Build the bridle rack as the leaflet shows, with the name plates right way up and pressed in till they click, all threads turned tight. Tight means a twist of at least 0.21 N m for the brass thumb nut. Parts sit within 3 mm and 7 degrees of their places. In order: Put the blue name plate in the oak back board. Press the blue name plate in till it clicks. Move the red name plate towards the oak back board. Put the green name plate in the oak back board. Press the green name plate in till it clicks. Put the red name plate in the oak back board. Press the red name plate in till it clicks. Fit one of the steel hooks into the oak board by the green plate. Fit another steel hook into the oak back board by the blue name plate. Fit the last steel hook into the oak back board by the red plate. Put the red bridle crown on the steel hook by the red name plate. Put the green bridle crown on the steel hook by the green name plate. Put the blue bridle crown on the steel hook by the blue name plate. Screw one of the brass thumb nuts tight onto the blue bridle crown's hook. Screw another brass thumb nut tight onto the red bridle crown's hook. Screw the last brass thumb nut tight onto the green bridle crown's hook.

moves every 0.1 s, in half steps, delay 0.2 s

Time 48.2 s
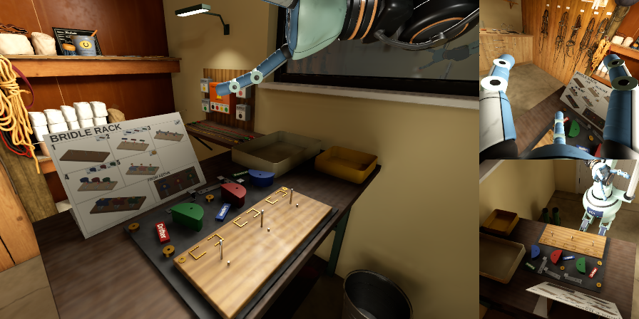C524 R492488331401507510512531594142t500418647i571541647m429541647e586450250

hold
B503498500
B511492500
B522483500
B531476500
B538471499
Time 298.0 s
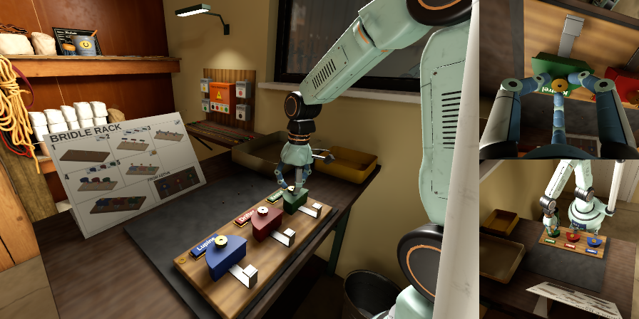C524 R541588397500600500418500443033t500475646i522513646m478512647e568475331

R500500500500388500500
R499500502500396500500
R500500500500434500500
hold
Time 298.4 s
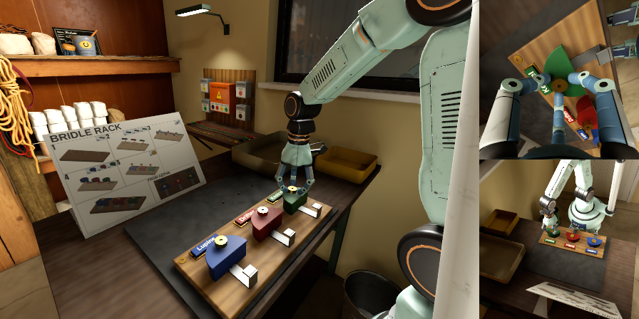C524 R541588397500600500488500401033t500475646i522513646m478512647e568475331

R500500500
hold
Rt500505500i495497500m504498500
Rt500510500i491495500
R500500500500502500500t500504500i494497500m504498500
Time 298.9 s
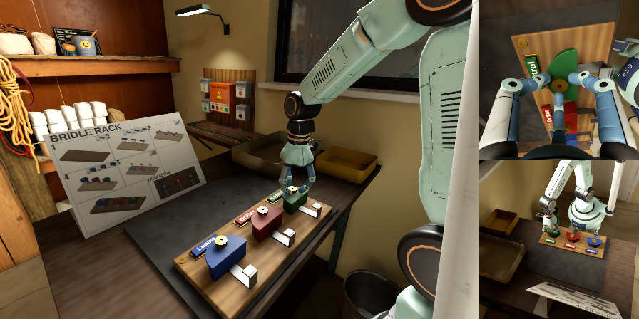C524 R541588397500600500517500401033t500475646i522513646m478512647e568475331

R500500500500504500500t500504500i499499500m502499500
R500500500500514500500t500503499i495497498m505498498
R500500500500550500500t500509496i488493494m512493494
R500502500500590500500t500510495i485492492m514491493
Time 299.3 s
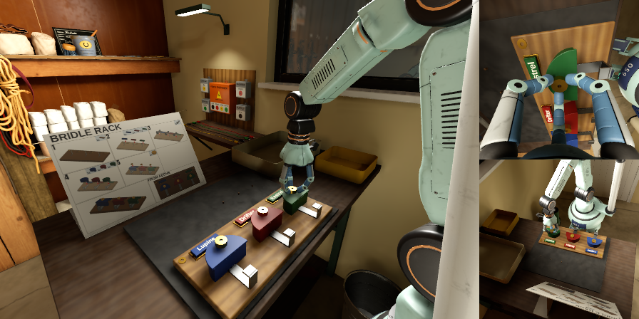C524 R541588397500600500515500401024t500481647i518510647m481511647e568475331

R500500500500608500500
R501500498500612500500t500510495i483492491m514490492
R500500500500614500500t500512494i482491490m516489491
R500500500500614500500t500514493i480491489m518489490
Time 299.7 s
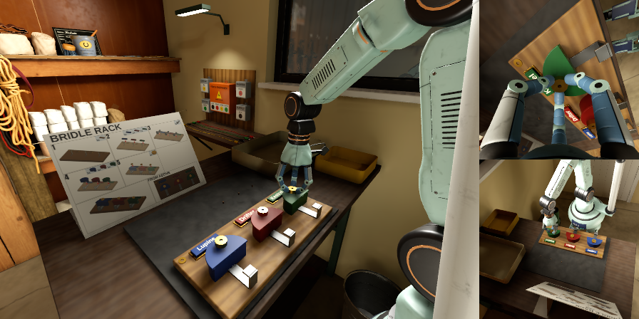C524 R541588397500600500460500408021t500483646i517509646m483511646e568475331

R500500500501612498500
R500498500501612498500
R500498500500612500500t500513494m518488490
R500500500500614500500
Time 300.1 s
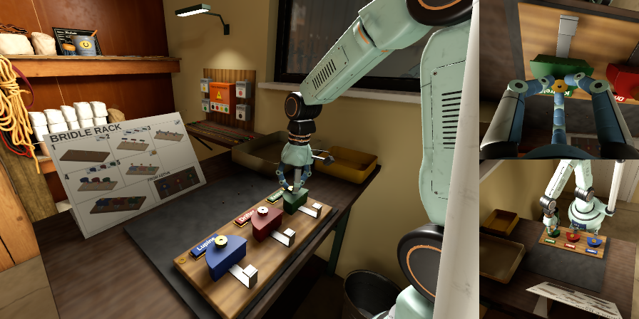C524 R541588397500600500405500469021t500483646i517509646m483510646e568475331

R500498500500614500500
R499498502500614500500
R499500502500612500500
R500498500500612500500
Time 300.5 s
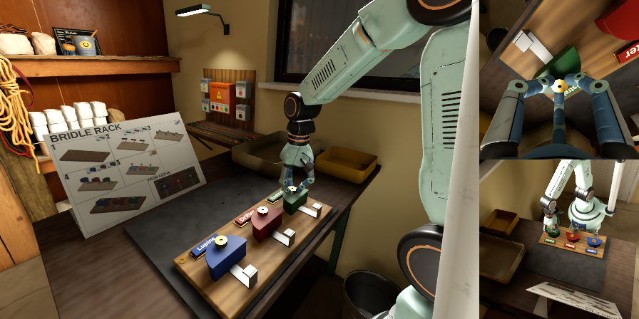C524 R541588397500600500414500550021t500483646i517509646m483510646e568475331

R500498500502612501500
R500500500502614501500
R500498500500612500500
R499498502500614500500t500509496i485495493m511490494
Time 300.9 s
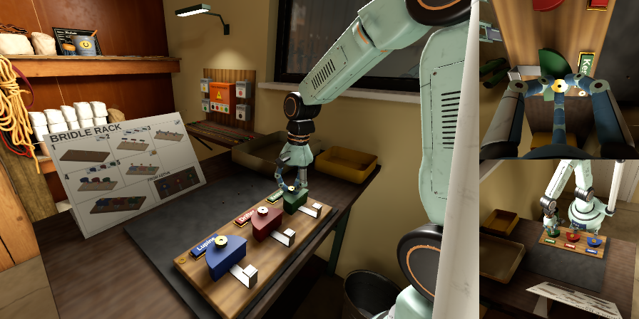C524 R541588397500600500480500598021t500483646i517509646m483510646e568475331

R499498502500614500500i484496493m510489494
R499498502500606500500t500511495i482496492m511487493
R499500502500568500500t500513493i480496490m512485491
Rt500514493i477497489m515486490
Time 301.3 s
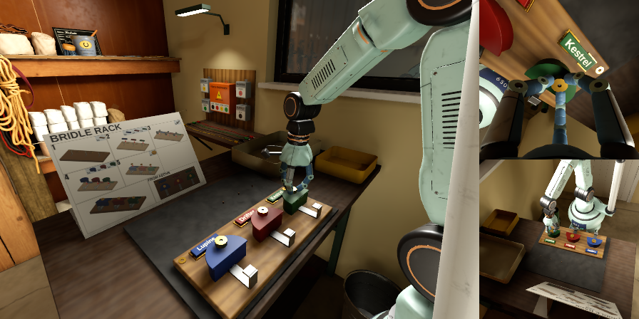C524 R541588397500600500559500581021t500482646i518507646m484512646e568475331

Ri479499490
hold
R502500501500508500500i478500490m515484489
R502498501500546500500
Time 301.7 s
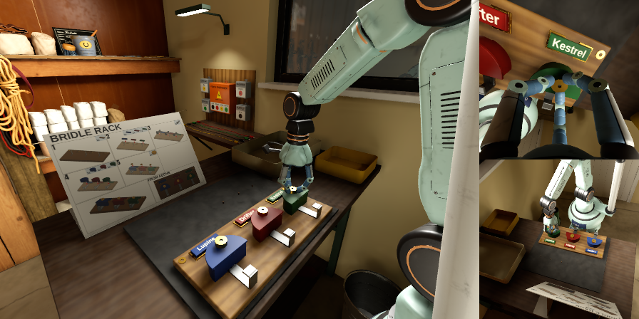C524 R541588397500600500580500560020t500483646i517505646m484511646e568475331

R502498501500588500500i478501490m514483489
R502500501500610500500
R503500499500606500500i477503490m512480489
R503498499500566500500i477506491m511477489
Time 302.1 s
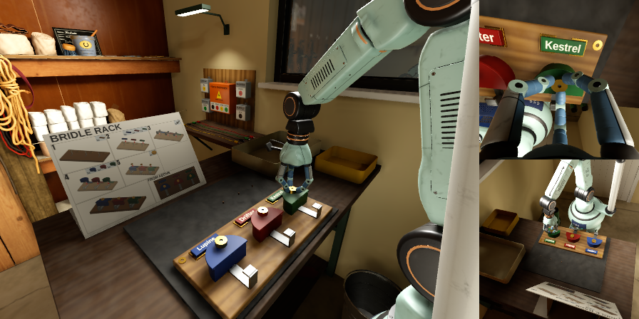C524 R541588397500600500595500530019t500483646i517504645m485513646e568475331

R501498498501526498500t501514493m509475489
hold
R501498498500502500500
hold
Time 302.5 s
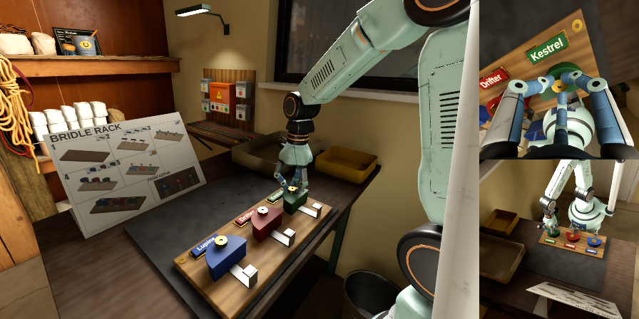C524 R541588397500600500598500481020t500483646i517502645m486515646e568475331

hold
Rt501511495i483503493m510482492
Rt500504498i495501498m503494498
Rt500499500i501501500m499500500
Rt500497500i502502500m497501500
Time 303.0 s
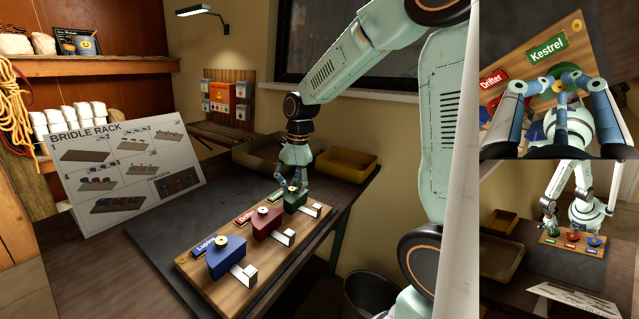C524 R541588397500600500598500481020t500483646i517501645m486515646e568475331

Rt500495500i503504500m495502500
Rt500493500i505507500m492500500
Ri504511501m493498501
Ri502508502m496497501
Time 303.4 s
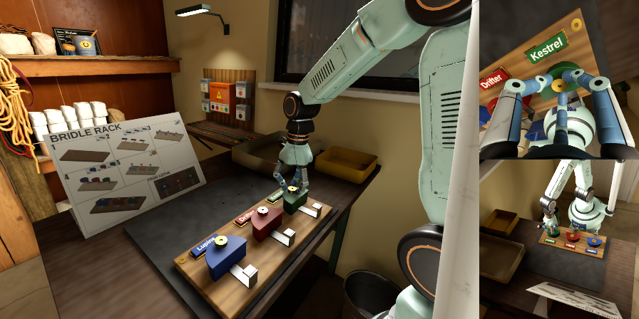C524 R541588397500600500598500480028t500479646i521503645m483517646e568475331

Ri500505501m499497500
Rm500498500
hold
hold
R500476500502500501500t500487500i511507500m489506500
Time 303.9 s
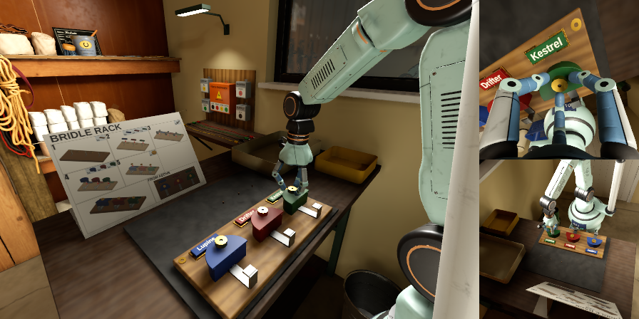C524 R541588397500600500598500480036t500474646i523513647m478514646e568475331

R499448502505500503500t500481500i516510500m483509500
R497432505514500507500
R497428512525500512500
R496430513531500515500t500497500
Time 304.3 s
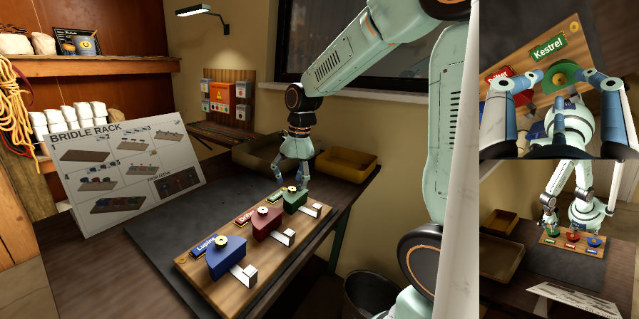C524 R540580398498600503598502480062t500460646i534519647m467519647e570474328

R494438513531500515500
R491440514531500513500
R493440514531500513500
R494450513527500513500
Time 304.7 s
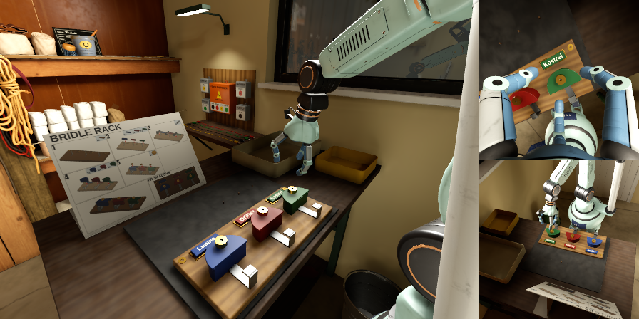C524 R539566401488596525597517482073t500455646i539522647m461522646e576472313

R495462511522500511500
R497478505
R499492502504500502500
hold
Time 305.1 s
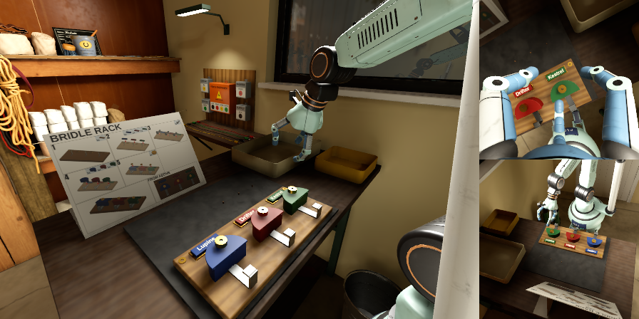C524 R538555404481589542595527486074t500455646i539523647m461522646e581472302

hold
hold
hold
hold
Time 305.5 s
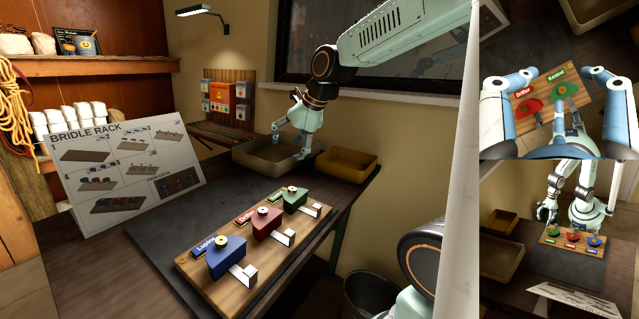C524 R538555404480588543595528486074t500455646i539523647m461522646e581472301

hold
hold
hold
hold
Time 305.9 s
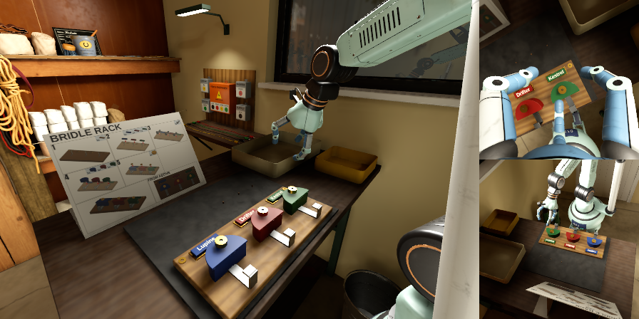C524 R538555404480588543595528486074t500455646i539523647m461522646e581472301

done
